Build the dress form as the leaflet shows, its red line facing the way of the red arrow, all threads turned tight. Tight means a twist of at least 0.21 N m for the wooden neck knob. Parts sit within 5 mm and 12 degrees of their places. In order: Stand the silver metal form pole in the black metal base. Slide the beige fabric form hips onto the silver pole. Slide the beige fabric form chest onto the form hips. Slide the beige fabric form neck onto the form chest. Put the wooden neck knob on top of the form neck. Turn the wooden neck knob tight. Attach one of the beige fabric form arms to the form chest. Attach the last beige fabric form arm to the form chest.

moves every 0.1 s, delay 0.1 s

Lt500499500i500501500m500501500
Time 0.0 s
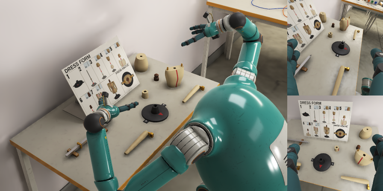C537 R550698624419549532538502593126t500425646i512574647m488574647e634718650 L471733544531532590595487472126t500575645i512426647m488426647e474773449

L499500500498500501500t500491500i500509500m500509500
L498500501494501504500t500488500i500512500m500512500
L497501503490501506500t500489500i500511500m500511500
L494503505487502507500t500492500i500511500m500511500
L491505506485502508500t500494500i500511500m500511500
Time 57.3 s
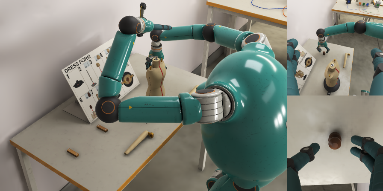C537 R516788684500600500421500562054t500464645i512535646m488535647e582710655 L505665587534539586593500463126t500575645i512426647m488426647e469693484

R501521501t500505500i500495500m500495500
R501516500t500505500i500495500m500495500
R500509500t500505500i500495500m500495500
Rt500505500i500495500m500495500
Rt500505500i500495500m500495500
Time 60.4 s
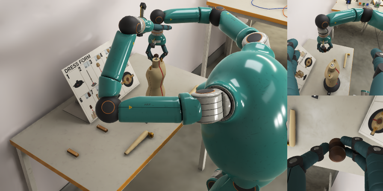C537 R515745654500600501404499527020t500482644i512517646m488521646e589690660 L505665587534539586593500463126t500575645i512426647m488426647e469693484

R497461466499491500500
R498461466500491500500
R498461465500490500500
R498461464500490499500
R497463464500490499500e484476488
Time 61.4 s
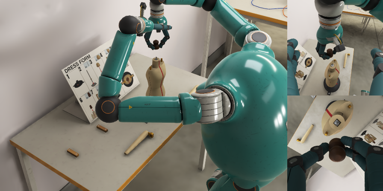C537 R512703614500600500401500487020t500482645i512518646m488521646e574665649 L505665587534539586593500463126t500575645i512426647m488426647e469693484

R499511488499492500500
R500517497
R500514500
hold
R500500500
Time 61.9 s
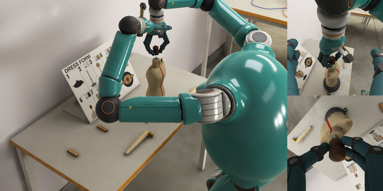C537 R512708607500600500403500475020t500482645i512518646m488521646e572666647 L505665587534539586593500463126t500575645i512426647m488426647e469693484

hold
R500501500
R501505500
R502510499
R502511499
R501510499
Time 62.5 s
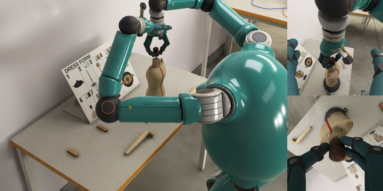C537 R512710607500600500403499475020t500482645i512518646m488521646e572667648 L505665587534539586593500463126t500575645i512426647m488426647e469693484

R501509500
R500508500
R500504500
hold
Rt500516494i500488496m500485495
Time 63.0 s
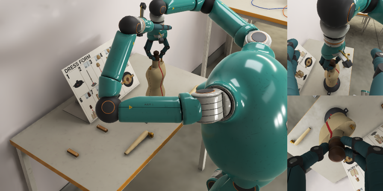C537 R512714607499600500403499475020t500482645i512518646m488521646e573669649 L505665587534539586593500463126t500575645i512426647m488426647e469693484

Rt500518492i500487495m500483494
R500501501500501499500t500520491i500485494m500481493
R499501501501506499500
R498501501501513500500
R498501501500529500500i500486495
R499501501500544500500e502492499
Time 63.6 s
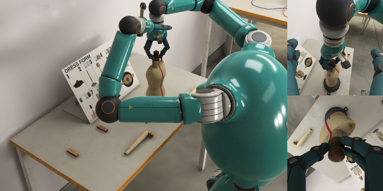C537 R512714607500600500401500490020t500482645i512517645m488520646e572669648 L505665587534539586593500463126t500575645i512426647m488426647e469693484

R500501501501552500500
R501501500501554500500
R500501500501553501500
R500501500500554501500
R500501500500554500500e502491498
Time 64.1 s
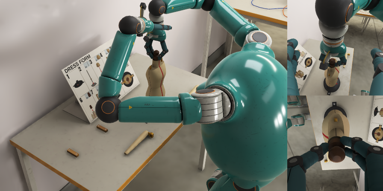C537 R512714607500600500427500568019t500482645i512517645m488520646e573665648 L505665587534539586593500463126t500575645i512426647m488426647e469693484

R500501500500554500500
R500501500501554500500
R500501500501553500500
R500501500501554500500e503489497
R500501501501554501500
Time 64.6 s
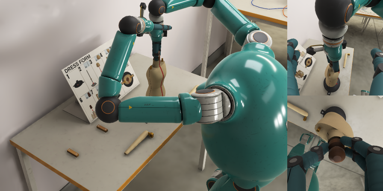C537 R512714607500600500517500599019t500482645i512517645m488520646e574661647 L505665587534539586593500463126t500575645i512426647m488426647e469693484

R500501500501554501500
R501501500500552500500t500518492i500489496m500483494
R500501500500552500500t500520491i500487495m500481493
R500501500501553500500e501491496
R500501500501554500500
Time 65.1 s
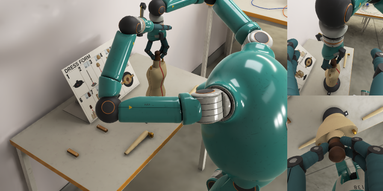C537 R512714607500600500591500541019t500482644i512517645m488520646e576657646 L505665587534539586593500463126t500575645i512426647m488426647e469693484

R500501500501554500500
R500501500501553501500e503489496
R500501500501553501500
R500501500500553500500
R500501500500553500500
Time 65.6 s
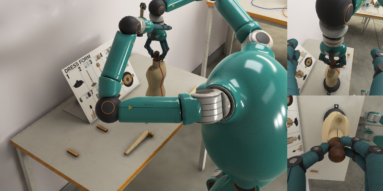C537 R512714607500600500584500446019t500482645i512517645m488520646e577651643 L505665587534539586593500463126t500575645i512426647m488426647e469693485

R500501500501553500500e502488493
R500501500501553500500
R500501500501553500500
R500501500501553500500t500515494i500491497m500486495
R500501501501553500500t500516494m500485495
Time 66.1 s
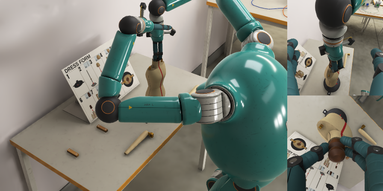C537 R512714607500600500491500400019t500482645i512517645m488520646e578645640 L505665587534539586593500463126t500575645i512426647m488426647e469693484

R500501501501549500500t500518492i500489496m500483494e502487491
R500501500501531500500t500521491i500487495m500481493
hold
R500501500500502500500t500518492i500489496m500483494
Rt500519491i500488496m500482493
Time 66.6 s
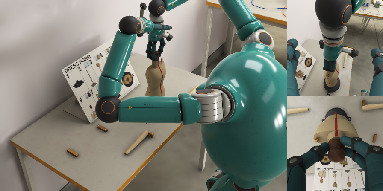C537 R512714607500600500438500421019t500482645i512516645m488520646e578641637 L505665587534539586593500463126t500575645i512426647m488426647e469693484

Rt500521491i500487496m500481493
R500501501500499500500t500516494i500490497m500486495
R500501501500496500500t500505498i500497499m500495499
R500501500500490500500t500499500i500501500m500501500
R500501500500472500500t500498500i500502500m500502500
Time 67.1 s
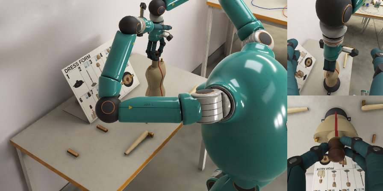C537 R512714607500600500441500419021t500481645i512517646m488521646e579641637 L505665587534539586593500463126t500575645i512426647m488426647e469693484

R500501500500455500500t500497500i500503500m500503500
R500500500499447499500t500496500i500504500m500504500
R499500500499446499500t500493500i500507500m500505500
R499500500500446500500t500495500m500503500
R500500500500446500500e499508505
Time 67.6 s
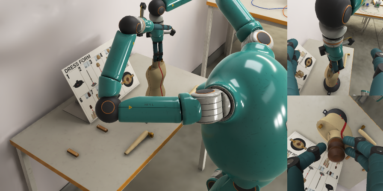C537 R512715607500600500521500402033t500474645i512523646m488526646e578647641 L505665587534539586593500463126t500575645i512426647m488426647e469693484

R500500500499446500500i500503501
R500500499499446499500
R500501500500446499500
R500500500499446500500e498509504
R500500500499446500500
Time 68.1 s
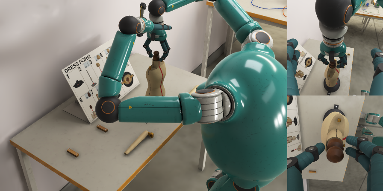C537 R512715607500600500594500465037t500473645i512527647m488527646e576653644 L505665587534539586593500463126t500575645i512426647m488426647e469693484

R500500500499446500500
R500501499500447500500m500500501
R500501500500446500500e499507503
R500500500499446499500
R500499500499446499500
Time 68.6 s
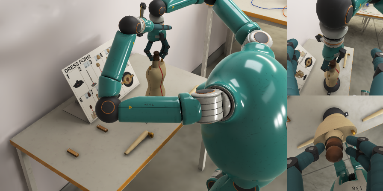C537 R512715607500600500580500560037t500473645i512527647m488527647e576657646 L505665587534539586593500463126t500575645i512426647m488426647e469693484

R500500500500446500500
R500501500500446500500e499506502
R500500500499446499500
R500500499499446499500
R500501500499447500500
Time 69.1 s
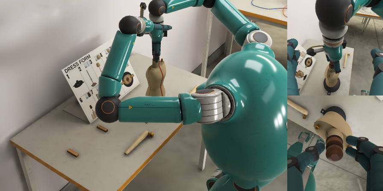C537 R512714607500600500492500600037t500473645i512527647m488527647e574662647 L505665587534539586593500463126t500575645i512426647m488426647e469693484

R500500500499446500500e499507502
R500499500500446500500
R500500500500446500500
R500501500499446499500
R499501500499446499500e497506500
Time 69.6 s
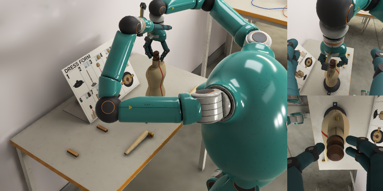C537 R512715607500600500412500547037t500473645i512527647m488527647e573666648 L505665587534539586593500463126t500575645i512426647m488426647e469693484

R499500500499446500500
R500499500500450500500
R501500500500469500500
R500500500500489500500
hold
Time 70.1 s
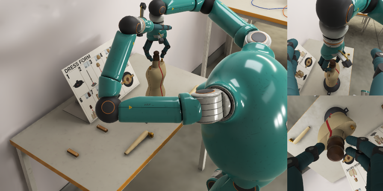C537 R512715607500600500404500472037t500473645i512527647m488527647e572670649 L505665587534539586593500463126t500575645i512426647m488426647e469693484

hold
R500500499t500503501i500496500m500495500
Rt500504501i500495500m500494500
R500499499t500505500i500495500m500494500
Rt500506500i500495500m500494500
Rt500506500i500495500m500494500
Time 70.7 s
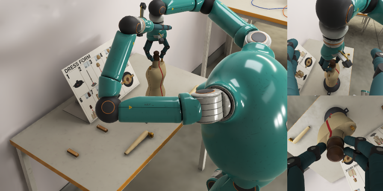C537 R512714607500600500404500471029t500476646i512523647m488522647e572670649 L505665587534539586593500463126t500575645i512426647m488426647e469693484

R500500500500501500500t500505500i500495500m500494500
Rt500500499i500495500m500499499
R500501500500502500500t500507498i500496499m500494498
R500501500500503500500t500516494i500491496m500488495
R500500500500506500500t500524489i500485493m500482493
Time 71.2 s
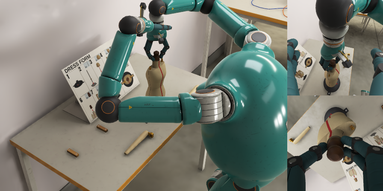C537 R512714607500600500404500473023t500479646i512518647m488518647e572670649 L505665587534539586593500463126t500575645i512426647m488426647e469693484

R500500500500514500500t500525488i500483493m500481492
R500500500500524500500t500524489m500480492
R500500500501537500500e502492499
R500500500501547500500
R501500500500550500500
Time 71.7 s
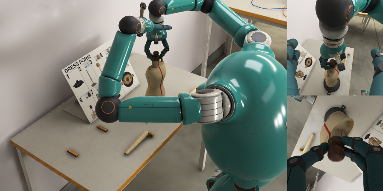C537 R512715607500600500400500510019t500481645i512518646m488518647e572668648 L505665587534539586593500463126t500575645i512426647m488426647e469693484

R500500500500551501500
R500500500501552500500
R500500500501552500500e503490498
R500500500500552500500
R500500501500552500500
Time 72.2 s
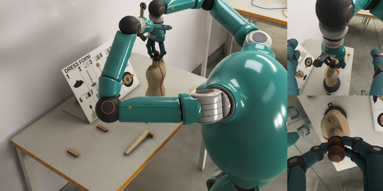C537 R512715607500600500450500586019t500481645i512518646m488518647e573664648 L505665587534539586593500463126t500575645i512426647m488426647e469693484

R500500501501552501500
R500500500501552501500
R501500500501553500500e503489497
R501500500500553500500
R500500500501552500500
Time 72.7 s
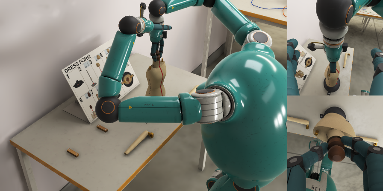C537 R512715607500600500543500590019t500481645i512518646m488518647e575660647 L505665587534539586593500463126t500575645i512426647m488426647e469693484

R500500500501552500500
R500500500501552500500
R500500501501552501500e503490497
R500500500501552501500
R501500500500553500500
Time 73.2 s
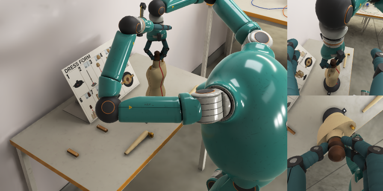C537 R512715607500600500599500517019t500481645i512518646m488518647e576656645 L505665587534539586593500463126t500575645i512426647m488426647e469693484

R500500500500552500500e502489495
R500500500501552500500
R500500500501552500500
R500500500501552500500
R500500500501552501500
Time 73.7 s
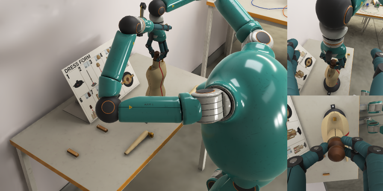C537 R512715607500600500569500428019t500481645i512518646m488518647e577650643 L505665587534539586593500463126t500575645i512426647m488426647e469693484

R500500500501552501500e503489494
R501500500500552500500
R500500500500551500500
R500500500501553500500e503487492
R500500501501549500500
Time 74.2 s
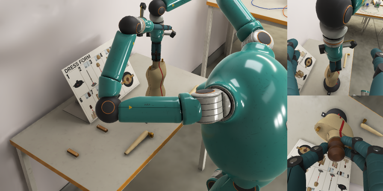C537 R512715607500600499471499404019t500481645i512518646m488518647e578644639 L505665587534539586593500463126t500575645i512426647m488426647e469693484

R500500500501531500500
hold
R500500500500502500500
hold
hold
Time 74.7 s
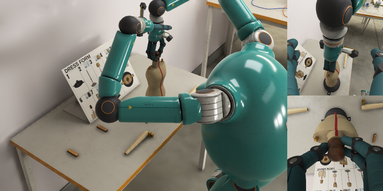C537 R512715607500600500438500422019t500481645i512518646m488518647e578642638 L505665587534539586593500463126t500575645i512426647m488426647e469693484

R500500500500496500500t500517493i500487495m500485495
R500500500500490499500t500506498i500495499m500495499
R500500500500473499500t500499500i500501500m500501500
R500500500500456500500t500498500i500502500m500502500
R501500500500448500500t500498500i500503500m500503500
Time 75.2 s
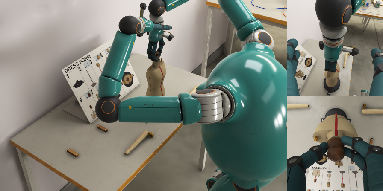C537 R512715607500600500454500411022t500480646i512519647m488518647e578643639 L505665587534539586593500463126t500575645i512426647m488426647e469693484

R500500500500446499500t500497500i500504500m500504500e498510506
R500500500499446499500t500493500i500506500m500508500
R500500499499446500500t500494500i500505500m500506500
R500501500499446500500t500497500e499509505
R500500500500446500500i500502500
